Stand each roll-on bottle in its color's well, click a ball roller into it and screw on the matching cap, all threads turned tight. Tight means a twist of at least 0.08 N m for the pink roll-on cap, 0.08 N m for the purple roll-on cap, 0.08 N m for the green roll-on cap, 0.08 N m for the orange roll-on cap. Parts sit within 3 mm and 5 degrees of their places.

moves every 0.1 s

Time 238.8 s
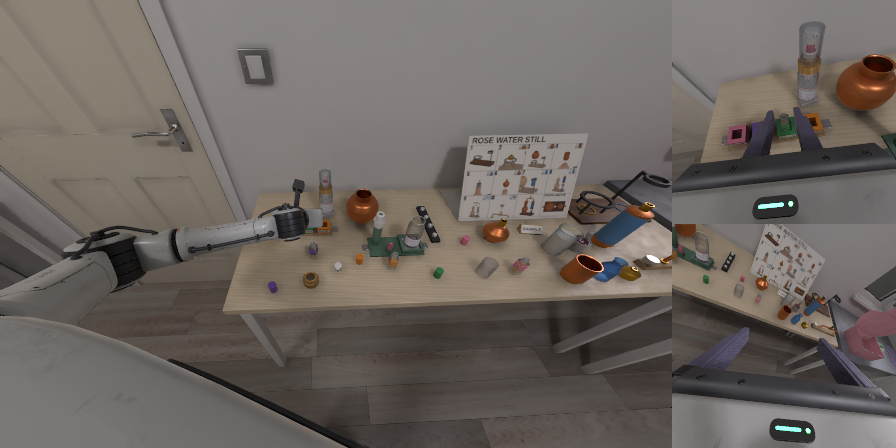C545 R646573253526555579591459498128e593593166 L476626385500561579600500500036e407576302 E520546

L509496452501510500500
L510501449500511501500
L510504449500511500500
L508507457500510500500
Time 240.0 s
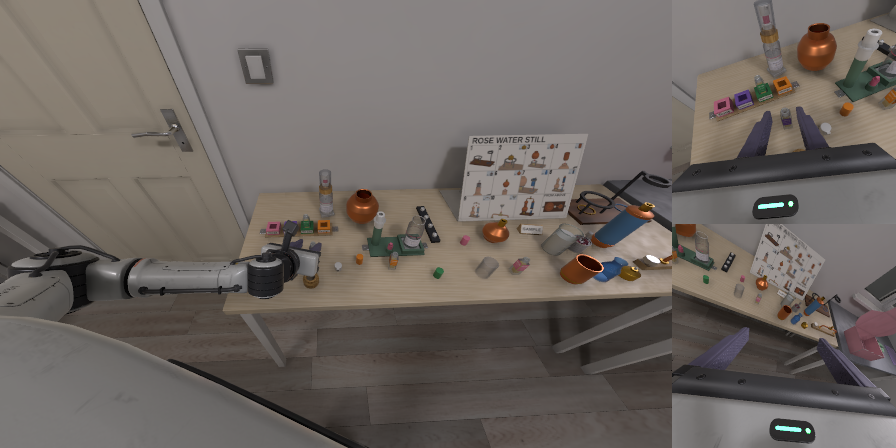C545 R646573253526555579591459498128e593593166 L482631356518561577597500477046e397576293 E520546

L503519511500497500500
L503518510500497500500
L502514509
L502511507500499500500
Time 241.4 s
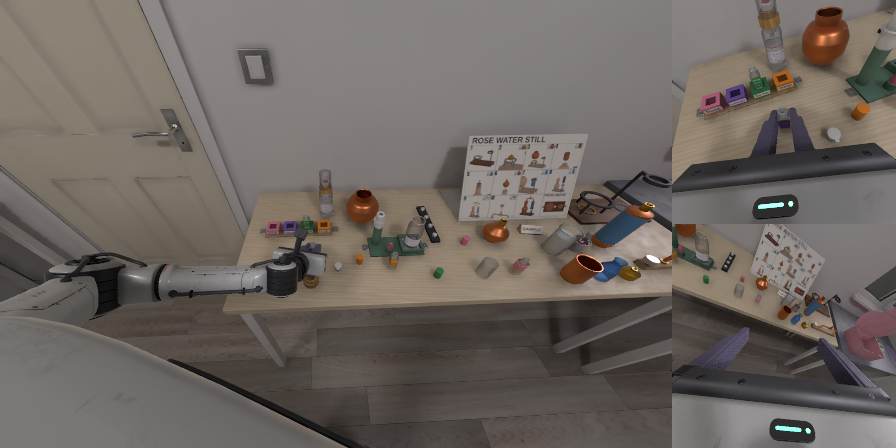C545 R646573253526555579591459498128e593593166 L484641362514561578598500482021e403582294 E520546

hold
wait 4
L499492502500499500500
L496484506
L487479517500496500500
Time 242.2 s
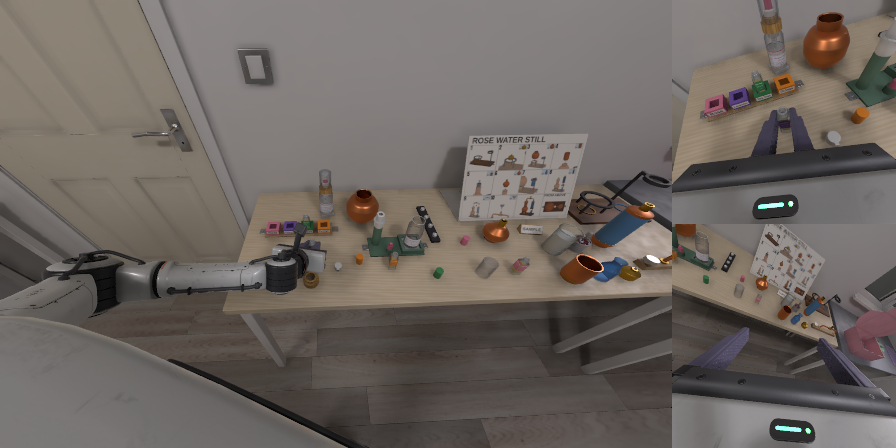C545 R646573253526555579591459498128e593593166 L483637363513561578599500483021e402580295 E520546

L478479528500494500500
L472481535500492500500
L469483538500492500500
L468486539500491500500
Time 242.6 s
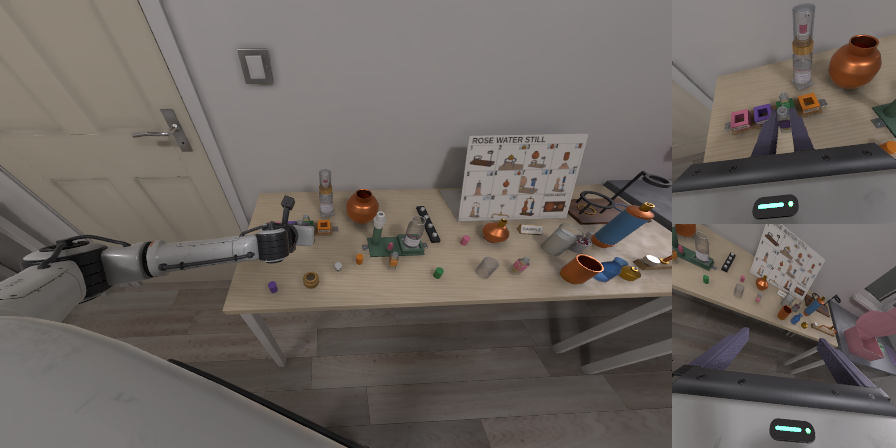C545 R646573253526555579591459498128e593593166 L471629377505561579600500494021e399574297 E520546

L469489538500491500500
L476495529500493500500
L484499520501496500500
L492501510
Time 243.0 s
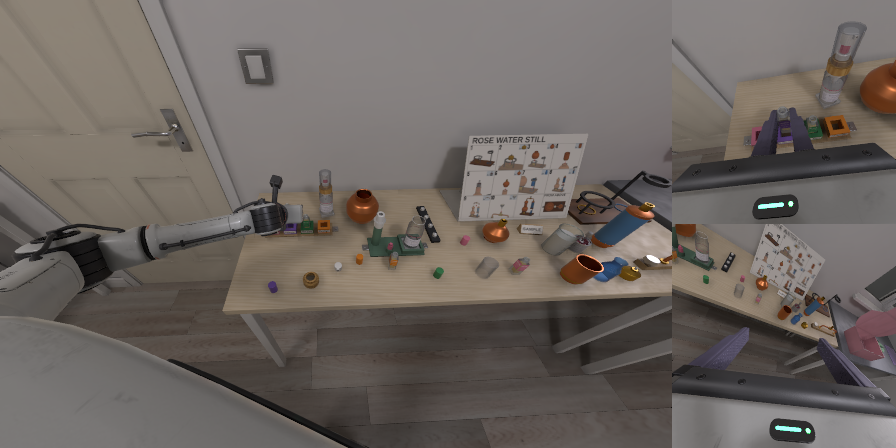C545 R646573253526555579591459498128e593593166 L461626390497561579600500504021e399572299 E520546

hold
hold
hold
L500506498
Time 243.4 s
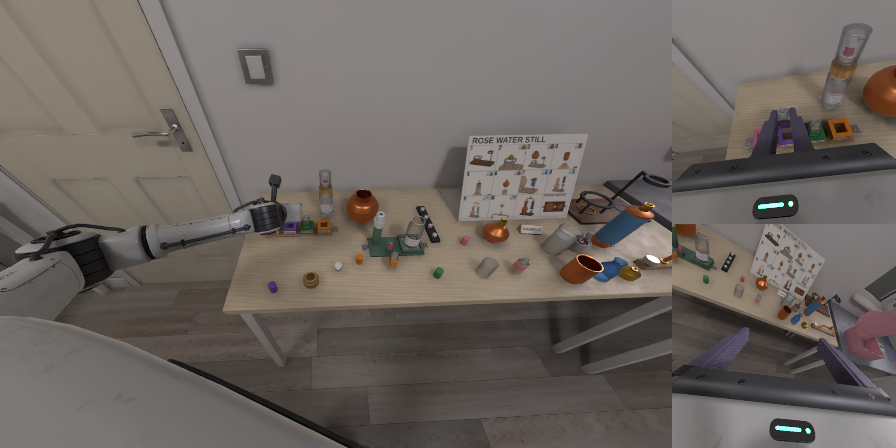C545 R646573253526555579591459498128e593593166 L460626391496561579600500504021e399572299 E520546

L499512497
L499517498
L500519500
L501518500
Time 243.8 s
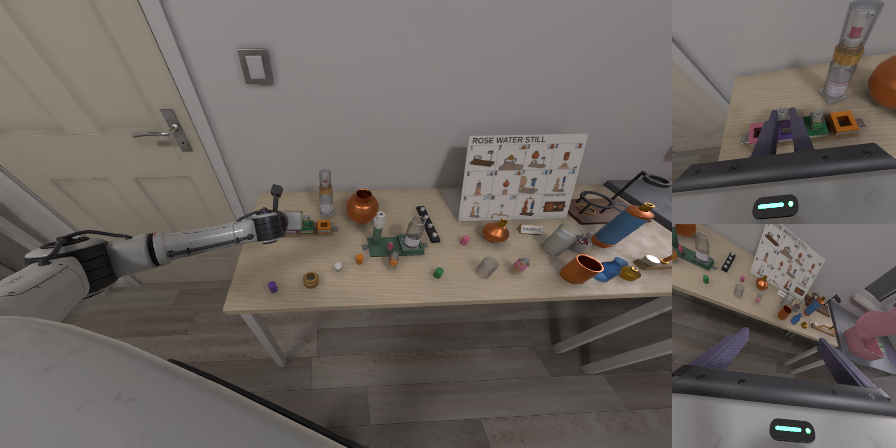C545 R646573253526555579591459498128e593593166 L460634391496561579600500504021e401574298 E520546

L500515500
L500513499
L500511499
L500507499499500500500
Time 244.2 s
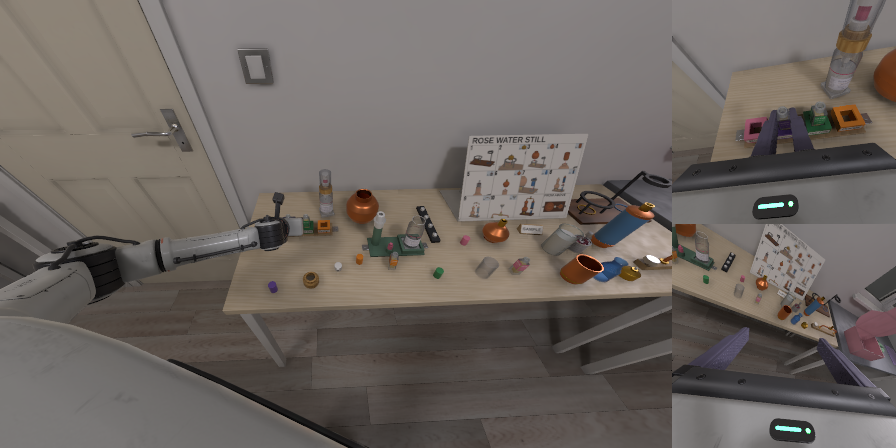C545 R646573253526555579591459498128e593593166 L460639391496560580600500504021e402577297 E520546

hold
hold
L500501499499500500515
hold
hold
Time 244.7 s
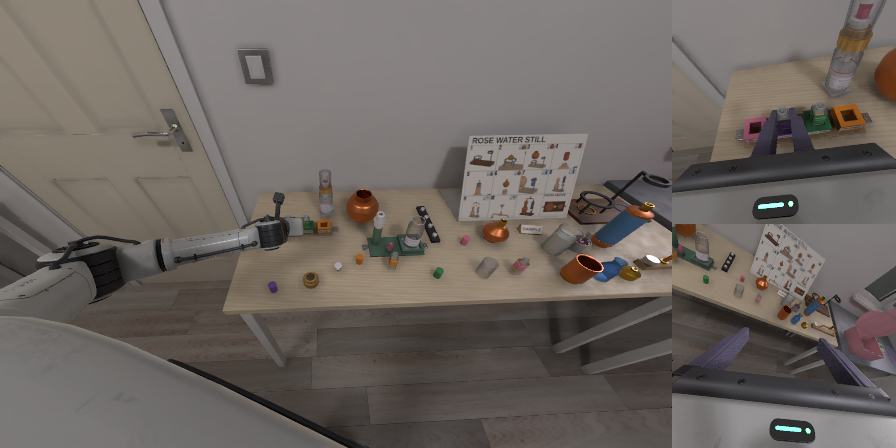C545 R646573253526555579591459498128e593593166 L460639391496561579600500505021e402577298 E520546

hold
hold
hold
L500494501
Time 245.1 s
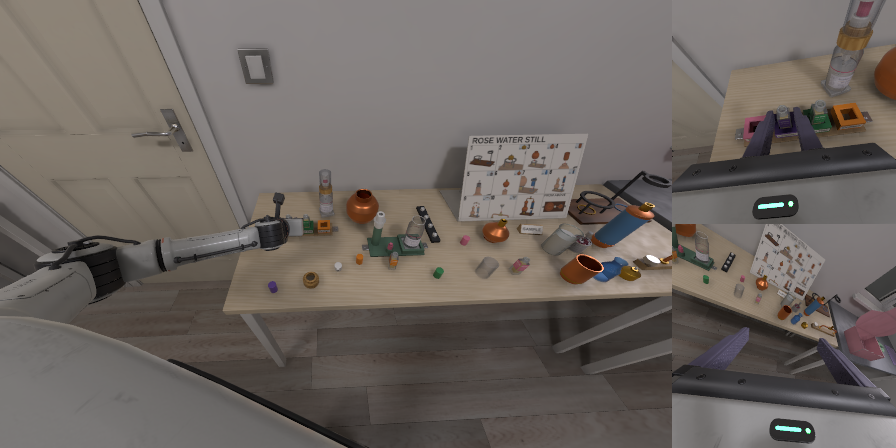C545 R646573253526555579591459498128e593593166 L460640390496561579600500505036e402577298 E520546

L500486501
L501476500
L503468499
L513471493500501500510
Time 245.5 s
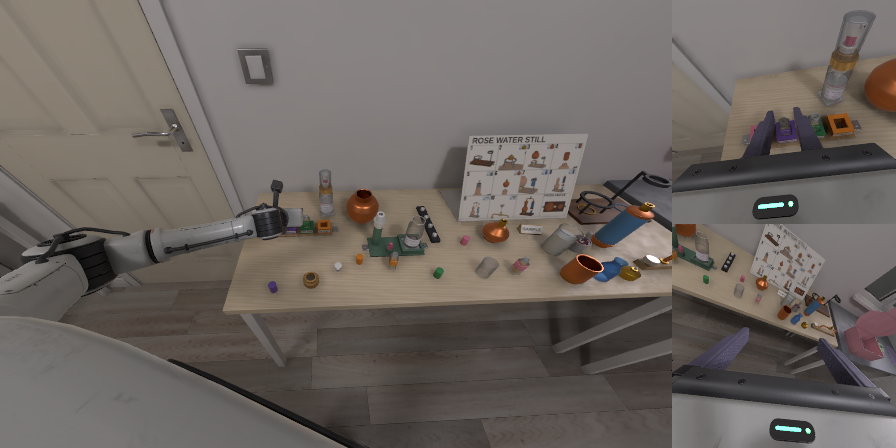C545 R646573253526555579591459498128e593593166 L461630390496561579600500504036e400573299 E520546

L528483484500502500500
L540492478501502500500
L545497476501502500500
L546500476501503500500
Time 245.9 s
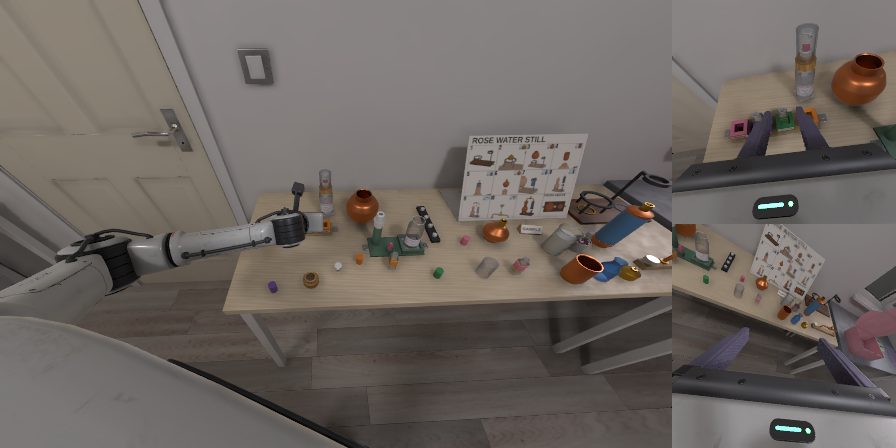C545 R646573253526555579591459498128e593593166 L476625382499561579600500501046e407577301 E520546

L545501476501503500500
L545501475500503500500
L545500475500503500500
L545501475
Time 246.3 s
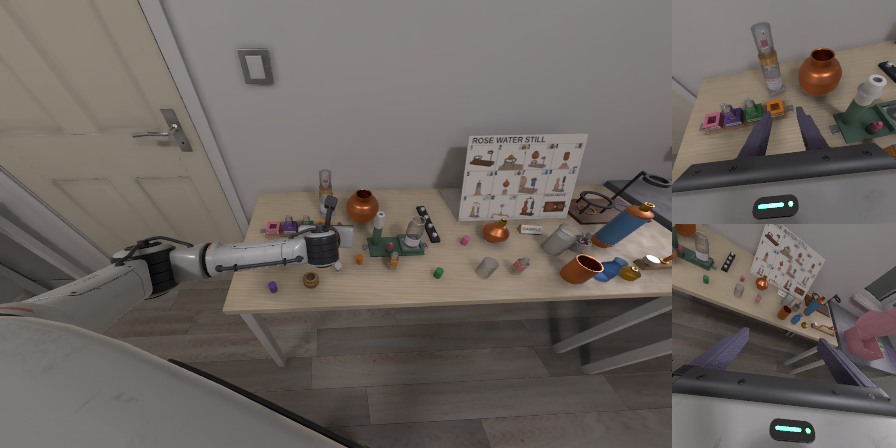C545 R646573253526555579591459498128e593593166 L499625369503560580600500496046e421583303 E520546

L545501476501502500500
L545501476501503500500
L544500476500503500500
L545500475500503500500
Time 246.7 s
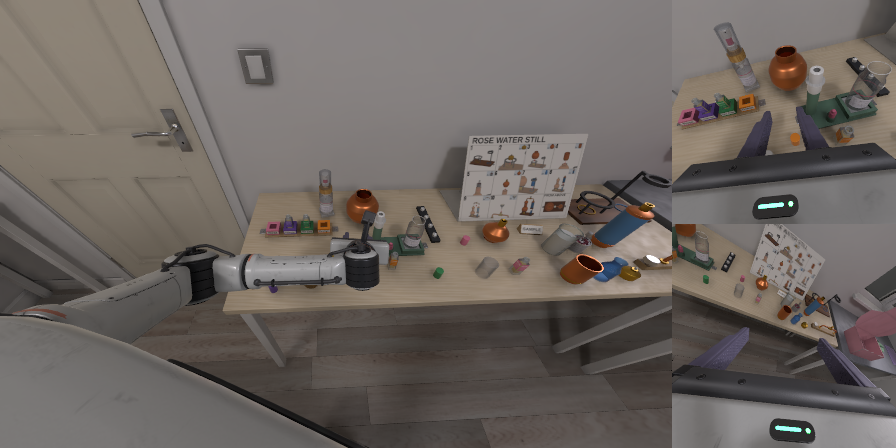C545 R646573253526555579591459498128e593593166 L516626360505560580600500493046e438588303 E520546

L545501475501503500500
L545502475501503500500
L544502476500503499500
L537505479500503499500
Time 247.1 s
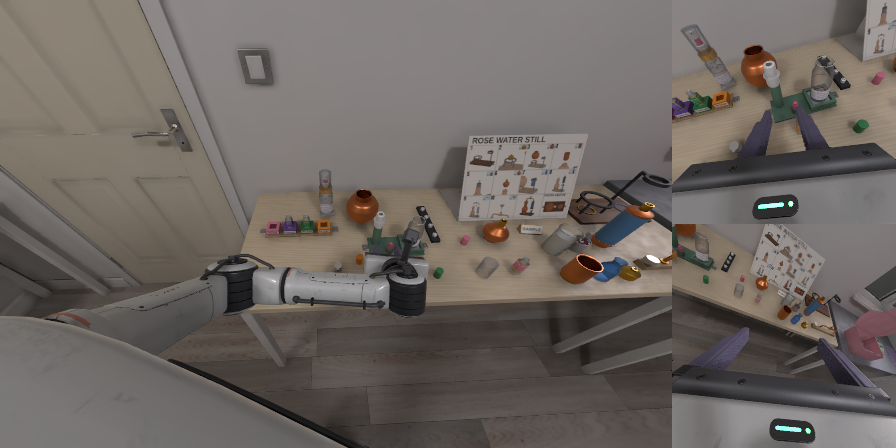C545 R646573253526555579591459498128e593593166 L538626348509559580599500489046e455590300 E520546

L526507485
L515507491500501500500
L506503497
hold
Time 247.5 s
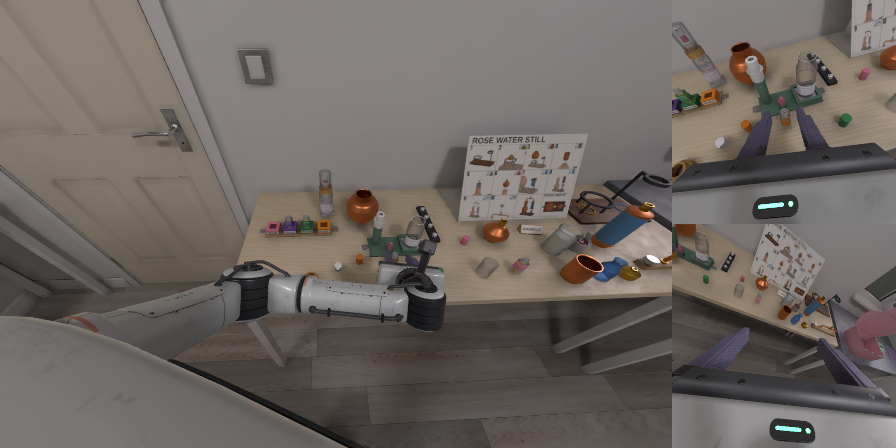C545 R646573253526555579591459498128e593593166 L544628345510558580599500487046e463591297 E520546

hold
L500500500
L500501501
L500505503500501500500
L500510506
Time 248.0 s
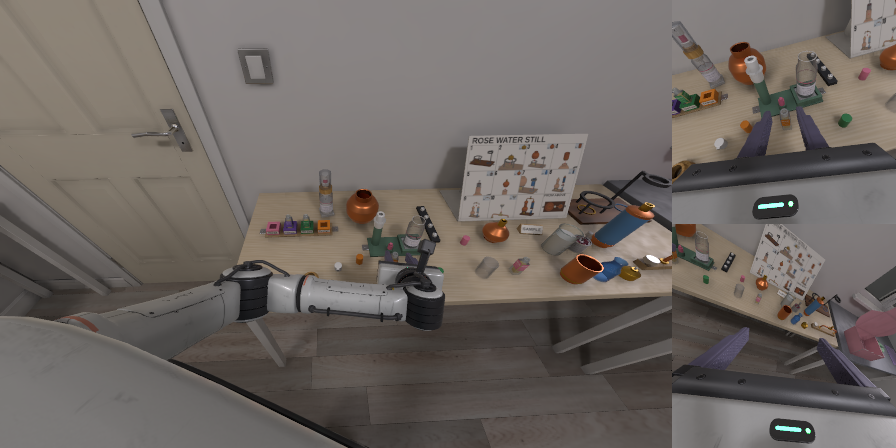C545 R646573253526555579591459498128e593593166 L544629345511559580599500487046e462591297 E520546

L501516510500502500500
L502519512
L502517511500501500500
L503513508
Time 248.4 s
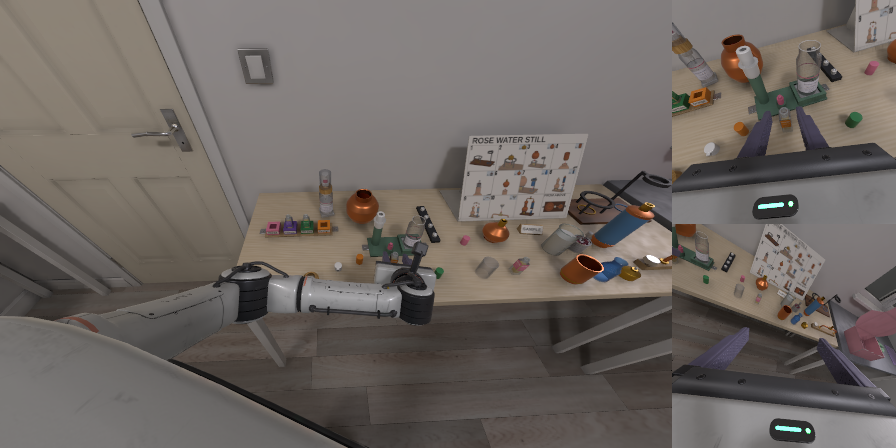C545 R646573253526555579591459498128e593593166 L544636350512559580599500485046e462592297 E520546

L501511507500501500500
L500509506500502500500
L500505504
hold
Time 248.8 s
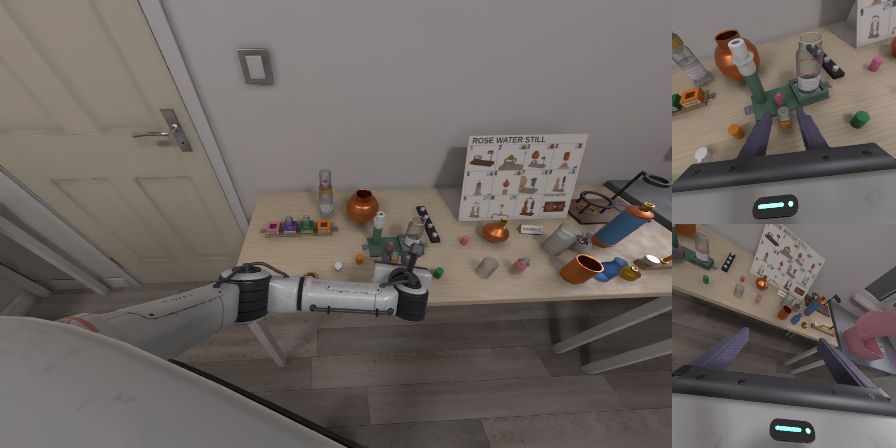C545 R646573253526555579591459498128e593593166 L545641353513558580599500483046e461592297 E520546

hold
L500500500500500500460
L500500500500500500460
L500500500500500500460
L500500500500500500467
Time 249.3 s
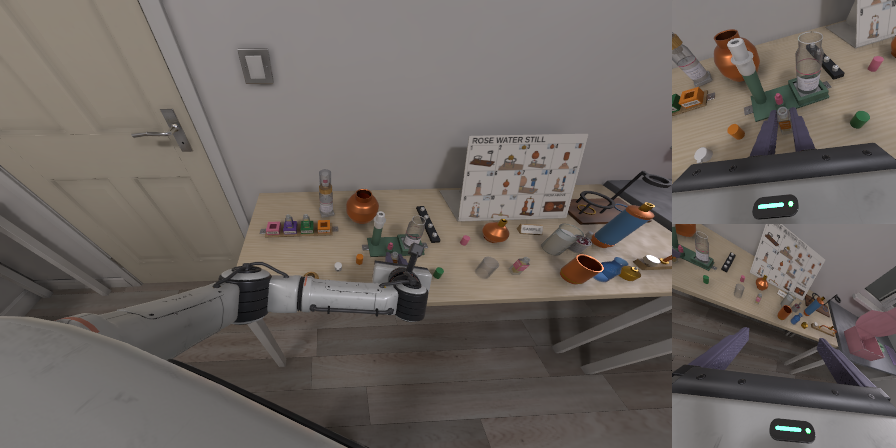C545 R646573253526555579591459498128e593593166 L545641353513558580599500483023e461592297 E520546

hold
hold
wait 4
L499495494
L498488486
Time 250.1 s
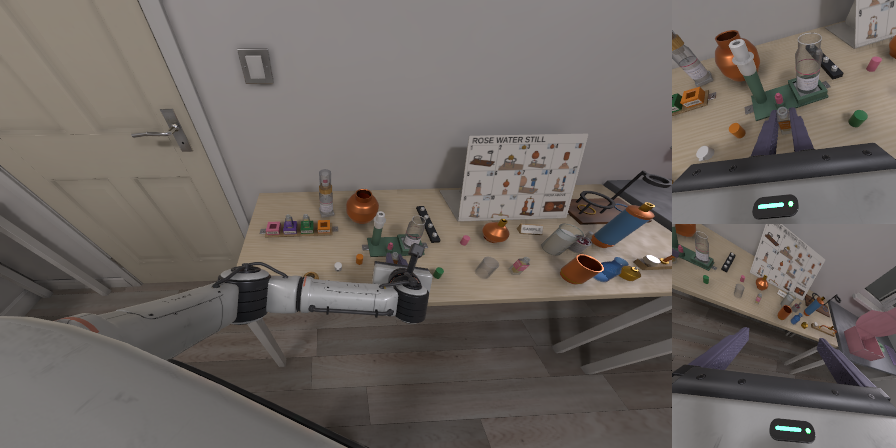C545 R646573253526555579591459498128e593593166 L545639351514559580599500483021e461592297 E520546

L494481476500499500500
L488476472
L478478492500497500500
L468483518500496500500
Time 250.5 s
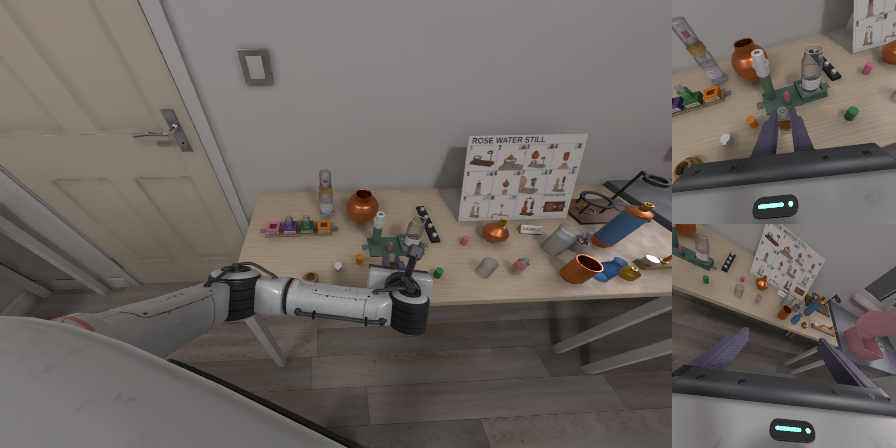C545 R646573253526555579591459498128e593593166 L538630345512559580599500486021e456592298 E520546

L463489534500496500500
L463494538500496500500
L465496537500495500500
L465496536500495500500
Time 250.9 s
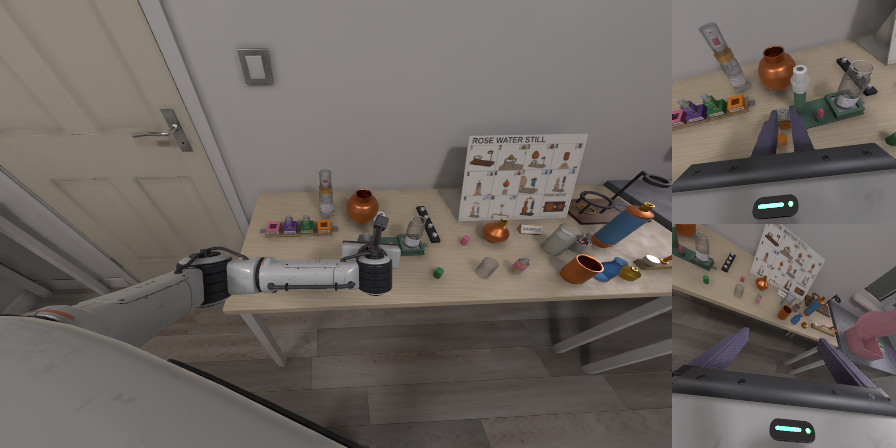C545 R646573253526555579591459498128e593593166 L521627361506559581600500492021e443589303 E520546

L464496537501496500500
L463497538501496500500
L462497538500496500500
L463497538500496500500
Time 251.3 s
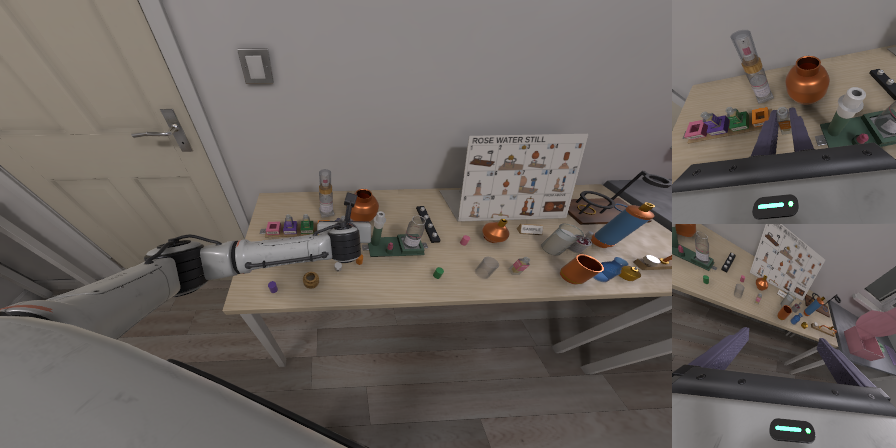C545 R646573253526555579591459498128e593593166 L507626376502558581600500498021e432584305 E520546

L463497538500496500500
L464499536500495500500
L472502528
L482505519500498500500
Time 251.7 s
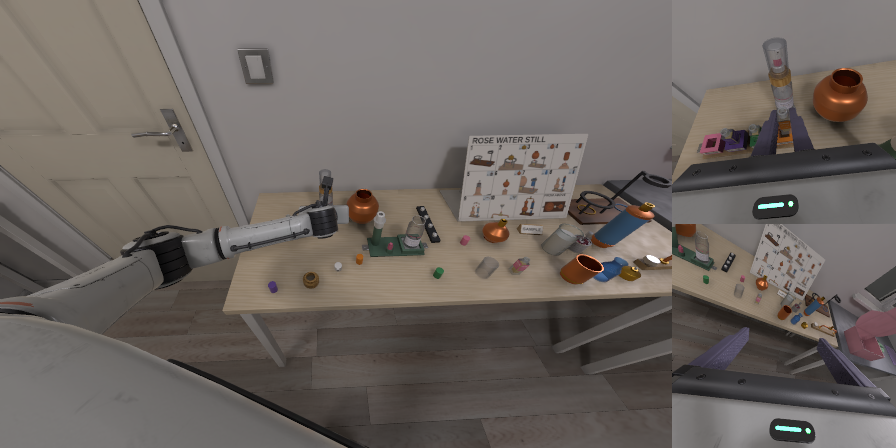C545 R646573253526555579591459498128e593593166 L491626392497559581600500504021e425580307 E520546

L491504509
L498501502
hold
hold
L500505499
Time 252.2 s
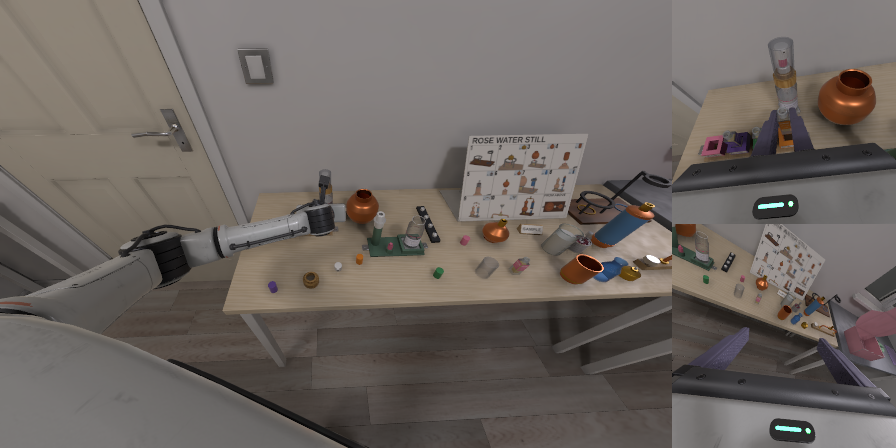C545 R646573253526555579591459498128e593593166 L490627393497559581600500505021e424580307 E520546

L500511498
L500516498501500501500
L500519499
L500518500500500500500
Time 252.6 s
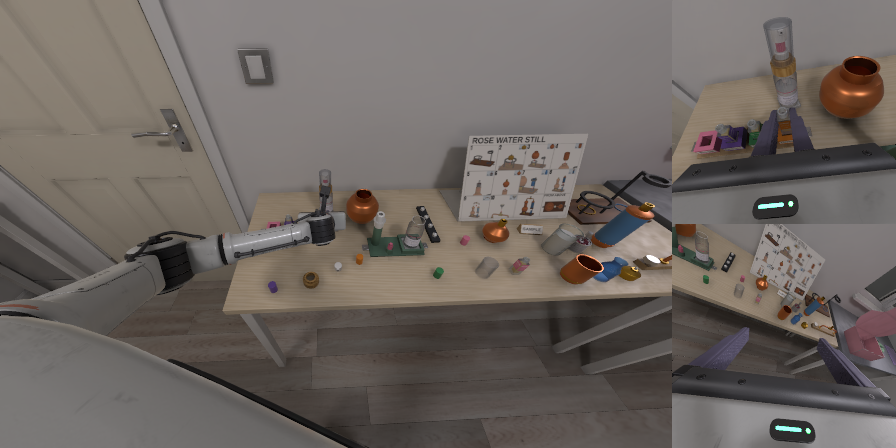C545 R646573253526555579591459498128e593593166 L490634393496558581600501505021e426583305 E520546

L500515500
L499514500
L500512499
L500507499
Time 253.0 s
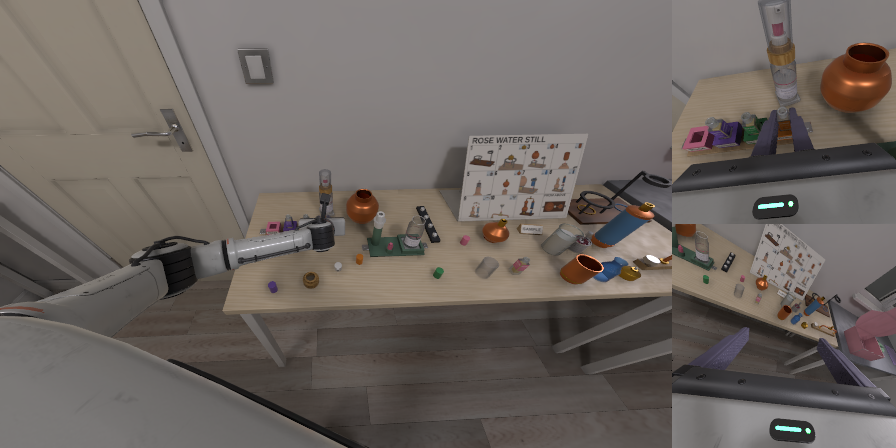C545 R646573253526555579591459498128e593593166 L490639393496558581600500505021e427584304 E520546

hold
hold
L499501500499500500515
hold
hold
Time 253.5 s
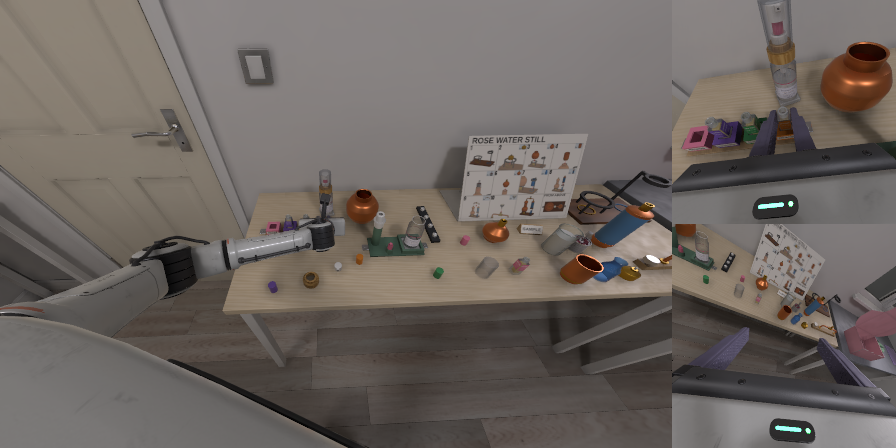C545 R646573253526555579591459498128e593593166 L490640393496559581600500505034e427584304 E520546

hold
hold
hold
L501495500
L501488500
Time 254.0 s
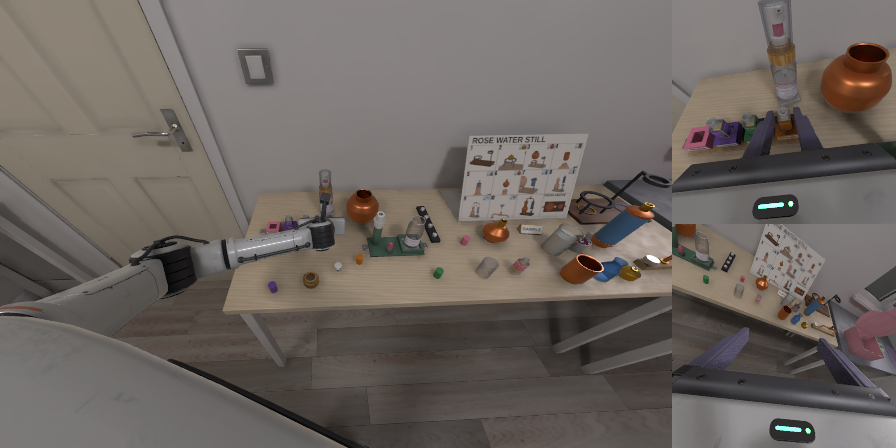C545 R646573253526555579591459498128e593593166 L490638393496559581600500504036e427584304 E520546

L501478498
L503469494
L508469483500502500500
L514477468501504500500
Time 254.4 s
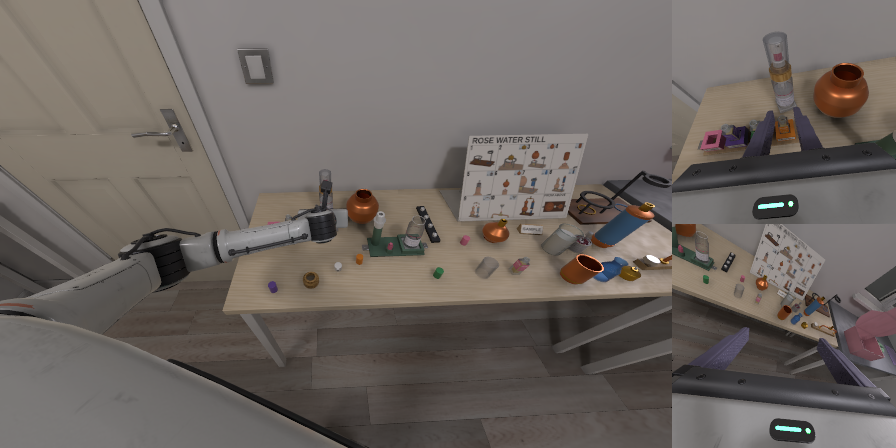C545 R646573253526555579591459498128e593593166 L492626387498558581600500502036e424581306 E520546

L519485458500505500500
L520489455500504500500
L520490455500504500500
L521492454500505500500
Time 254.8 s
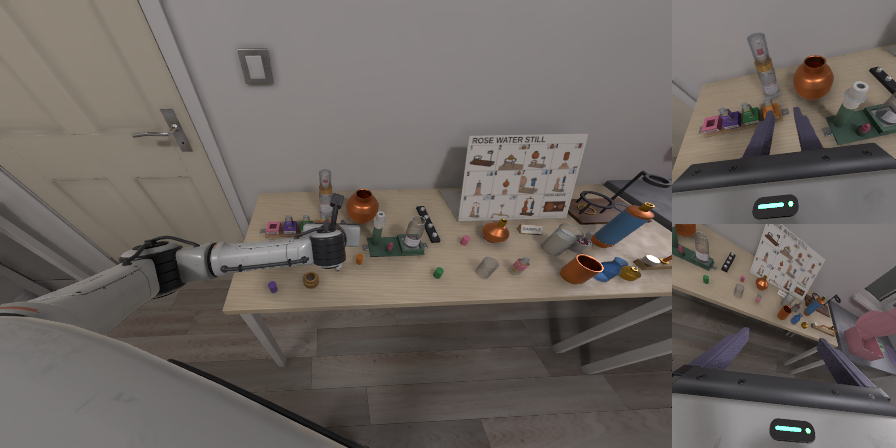C545 R646573253526555579591459498128e593593166 L501621367504558581600500495036e423584304 E520546

L521491455500505500500
L521491455500505500500
L521491455500505501500
L521492455500505501500
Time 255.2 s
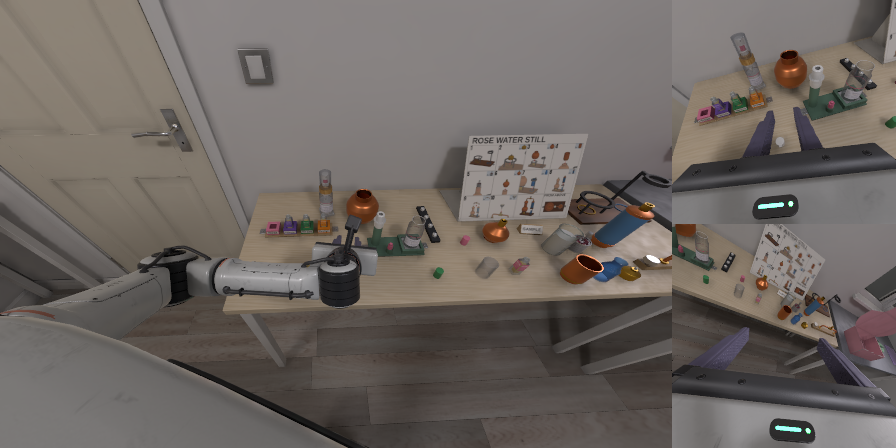C545 R646573253526555579591459498128e593593166 L509617349510558581599500488036e429587302 E520546

L518493461500504500500
L513495471500503500500
L508497483500502500500
L503499493
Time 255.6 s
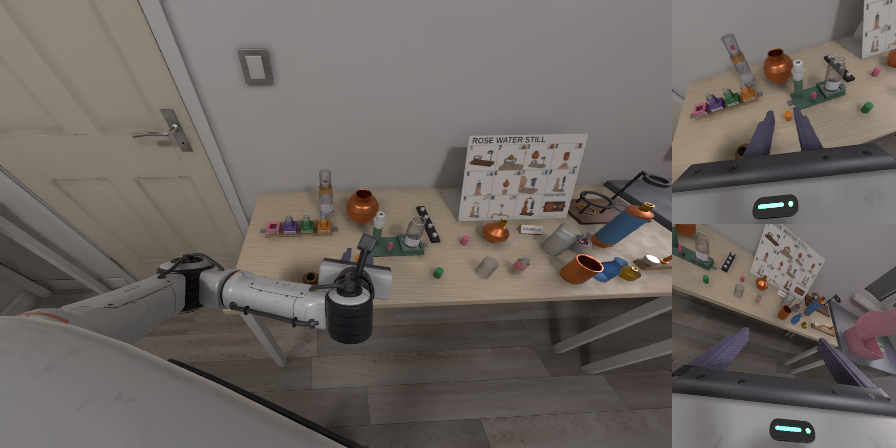C545 R646573253526555579591459498128e593593166 L515614336514558580598500483036e435590301 E520546

hold
hold
hold
L500500501 B500500497
B500500489
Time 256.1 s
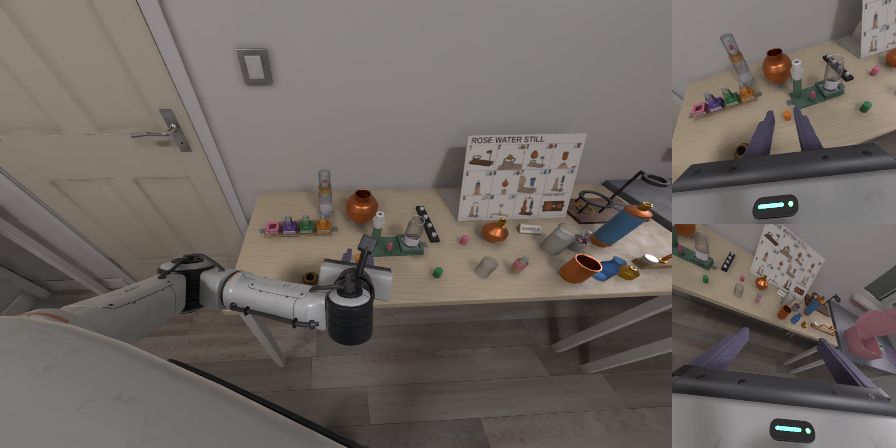C545 R646573253526555579591459498128e593593166 L516615336514558580598500483036e435590300 E520546

B500500477
R500500499 L501500500 B500500464
B500500453
R501500499 L501500499 B500500443
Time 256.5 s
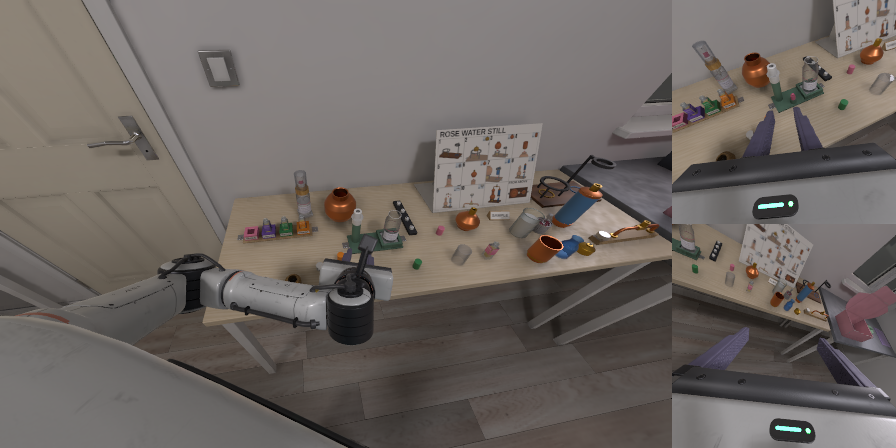C545 R646573253526555579591459498128e594593168 L516615336514558580598500483036e433590299 E520546

R501500499 B500500436
B500500430
L500500500 B500500427
B500500425
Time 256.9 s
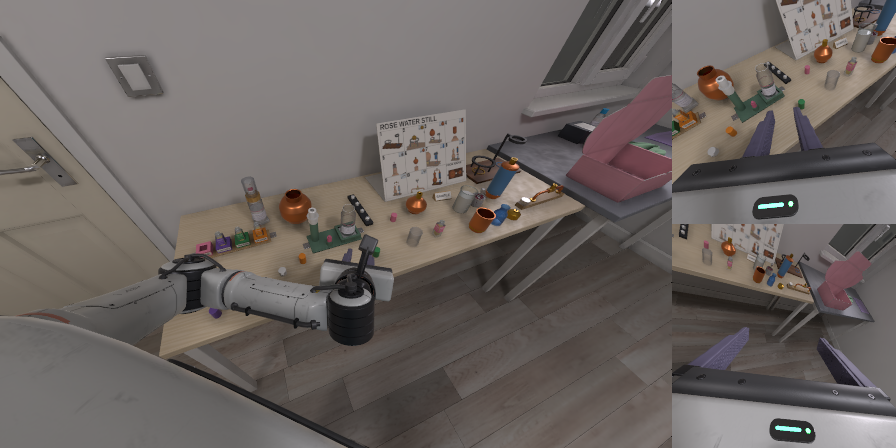C545 R646573252526555579591459498128e594593169 L516615336514558580599500483036e433591299 E520546

B500500426
B500500429
B500500434
B500500441
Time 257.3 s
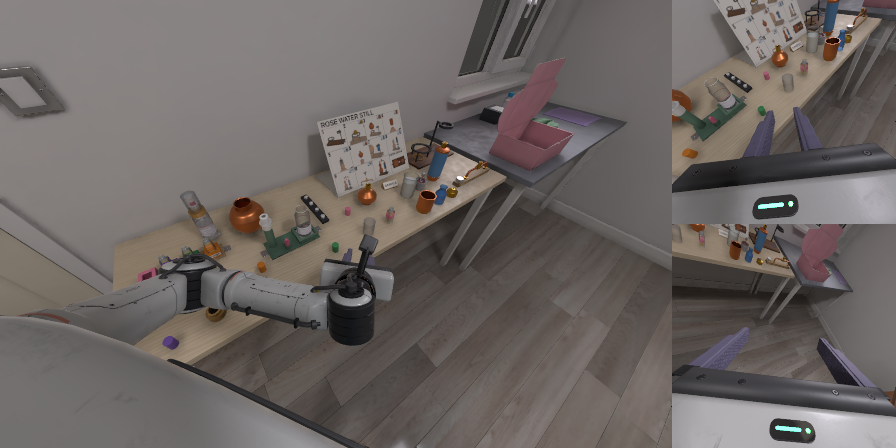C545 R646573252526555579591459498128e593593166 L516615336514558580599500483036e436591301 E520546

B500500450
B500500461
B500500472
R499500501 B500500484
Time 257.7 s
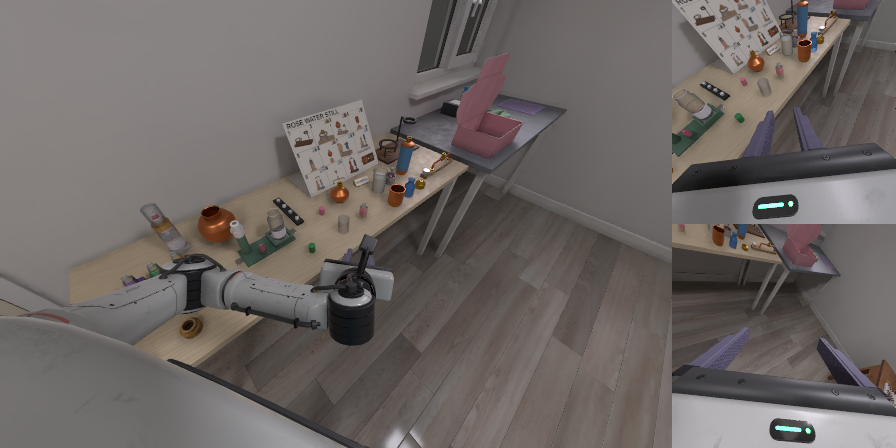C545 R646573253526555579591459498128e593593166 L516615336514558580599500483036e435591300 E520546

R499500502 L499500500 B501500494
B507500500
B517500501
B527500500
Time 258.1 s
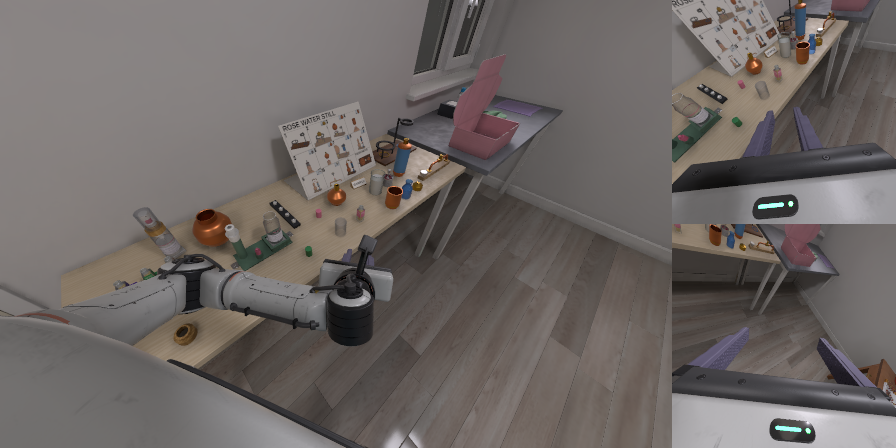C545 R646573253526555579591459498128e592593165 L516614336514558580598500483036e435591300 E520546

L500501502 B536500500
B544500500
B551500500
B556500499
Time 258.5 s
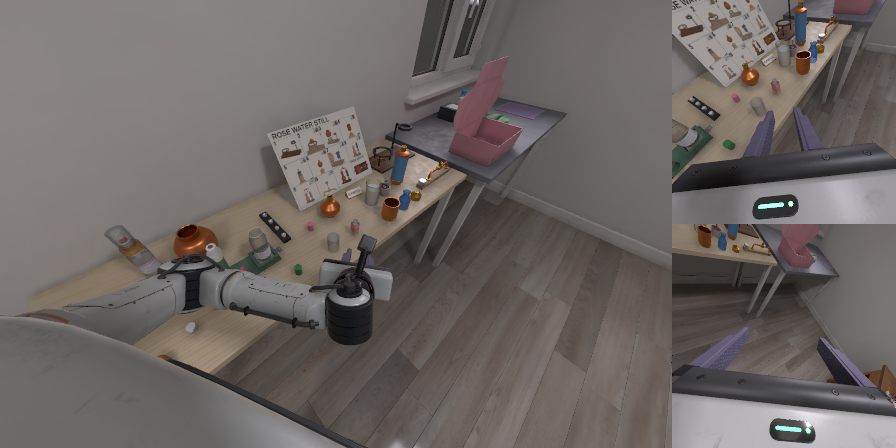C545 R646573253526555579591459498128e592593163 L515615336514558580598500483036e434590298 E520546

B561500499
B565500500
B567500500
B567500500
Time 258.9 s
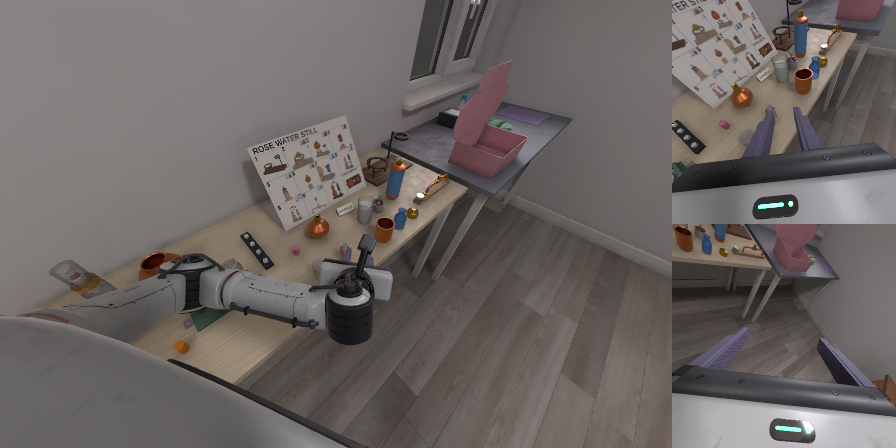C545 R646573253526555579591459498128e593593166 L515615336514558580599500483036e435590301 E520546

B566500500
B563500500
B560500500
B555500500
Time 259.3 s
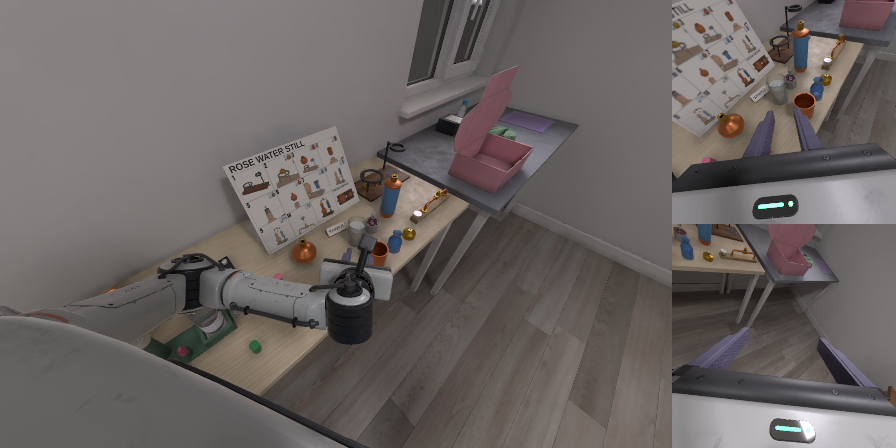C545 R646573253526555579591459498128e592593163 L515615336514558580599500483036e434590298 E520546

B548500500
B541500499
B533500499
B524500500
